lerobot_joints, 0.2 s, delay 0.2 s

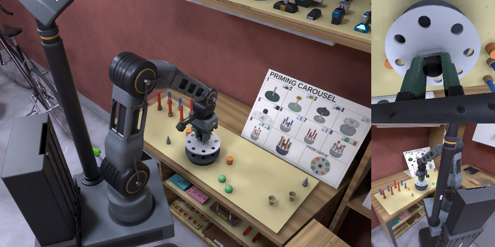R joints -31 8 124 0 48 0, 364 180 111, 0 0 -100, -51 86 0, 24. Torso joints 531. Base. Camera 79 -675 922, 19 74 -64, 97 -26 -2
{"j1.pos": -30.7, "j2.pos": 8.1, "j3.pos": 124.2, "j4.pos": -0.2, "j5.pos": 47.8, "j6.pos": -0.2, "grip.pos": 26, "t1.pos": 530.8, "forward.pos": 0.0, "left.pos": 0.0, "turn_left.pos": 0.0}

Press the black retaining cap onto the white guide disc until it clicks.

{"j1.pos": -30.7, "j2.pos": 8.3, "j3.pos": 124.1, "j4.pos": -0.2, "j5.pos": 47.8, "j6.pos": -0.1, "grip.pos": 37, "t1.pos": 531.2, "forward.pos": 0.0, "left.pos": 0.0, "turn_left.pos": 0.0}
